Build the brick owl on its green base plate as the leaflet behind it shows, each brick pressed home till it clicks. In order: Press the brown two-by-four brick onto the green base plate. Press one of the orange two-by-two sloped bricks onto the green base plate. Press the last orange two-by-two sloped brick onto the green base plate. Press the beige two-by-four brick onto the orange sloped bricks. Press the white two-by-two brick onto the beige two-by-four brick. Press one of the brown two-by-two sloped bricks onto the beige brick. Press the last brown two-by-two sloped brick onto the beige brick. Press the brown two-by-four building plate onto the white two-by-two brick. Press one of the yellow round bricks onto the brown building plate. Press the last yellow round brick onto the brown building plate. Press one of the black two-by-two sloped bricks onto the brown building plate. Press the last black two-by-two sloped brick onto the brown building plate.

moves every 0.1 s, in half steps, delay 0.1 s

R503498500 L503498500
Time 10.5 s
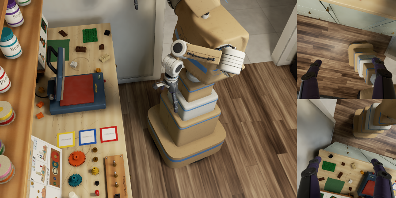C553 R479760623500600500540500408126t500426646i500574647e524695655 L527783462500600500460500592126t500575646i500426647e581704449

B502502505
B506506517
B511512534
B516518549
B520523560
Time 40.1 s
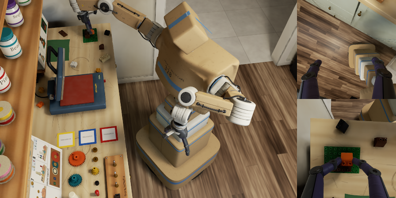C553 R409824633521598503517500401024t500480645i500521646e448750600 L535800414500600500438500579126t500575646i500426647e588728407

R504530499500502500500
R503530498
R502520499
R499508498
R499502498
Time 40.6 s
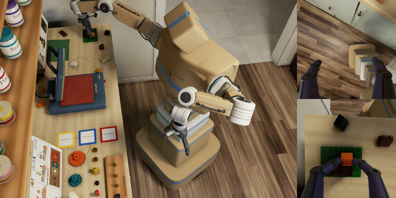C553 R409831633521598503516500401024t500480645i500521646e447753602 L535800414500600500438500579126t500575646i500426647e588728407

R503498498
R506498498
R507498500
hold
R505498504
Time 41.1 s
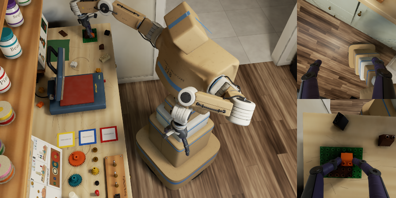C553 R409831632521598503516500401024t500480645i500521646e447753602 L535800414500600500438500579126t500575646i500426647e588728407

hold
R501498502
R500498500
R502498499
R503500498
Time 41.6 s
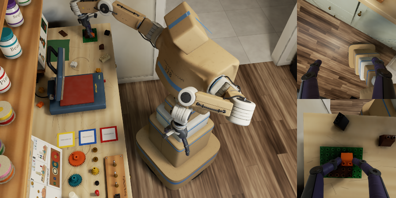C553 R409831633521598503516500401024t500480645i500521646e447754602 L535800414500600500438500579126t500575646i500426647e588728408

R503506498
R504514499t500528487i500456473
R504518499
R504518499
R504518499t500530485i500458476
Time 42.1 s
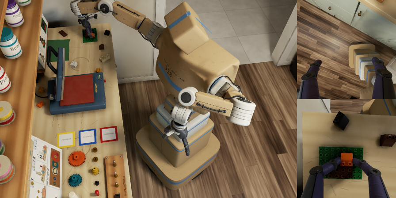C553 R409833633520598503516500401024t500479645i500520645e447754602 L535800414500600500438500579126t500575646i500426647e588728408

hold
hold
R503508500t500518494i500475490
R504498499t500502500i500497500
R504496499t500498500i500501500
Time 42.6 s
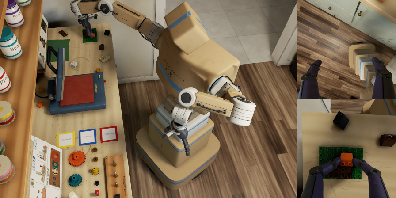C553 R409832633521598503516500401026t500478646i500521646e447754602 L535800414500600500438500579126t500575646i500426647e588728408

R504490499t500496500i500503500
R504456499t500491500i500509500
R504424499t500490500i500510500
R503436498t500493500
R503474498t500498500i500504500
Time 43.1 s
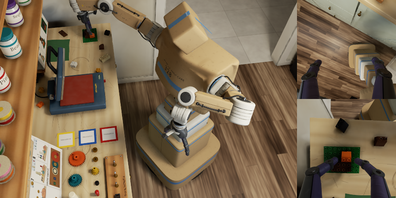C553 R409822633520598503516500401047t500467646i500531646e448749600 L535800414500600500438500579126t500575646i500426647e588728407

hold
hold
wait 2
R504496499
R506498501
hold
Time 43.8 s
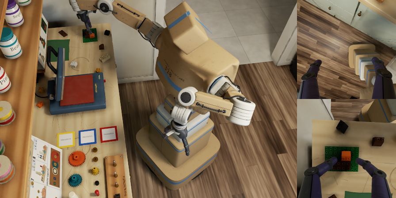C553 R409822633521598503516500401048t500468646i500532646e448749599 L535800414500600500438500579126t500575646i500426647e588728407

hold
hold
R504492499 L503494500
R504478499e503476500 L503480500e497482502
R503460500e508452501 L504462499e497464502
R503448500e508442501 L504450499e498454504
